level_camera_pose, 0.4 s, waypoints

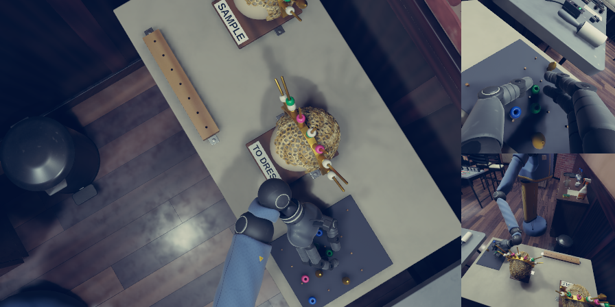R 236 1481 -113, 58 61 -54, -46 -30 -83, 20, tips 0 -22 177, 15 21 179, -15 21 178. Base. Camera 1520, -1 100 9, 100 1 0
R559870222558561446454470417020t500500500i500500500m500500500 B500500500

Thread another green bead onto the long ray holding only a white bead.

R559874222558561446454470417020
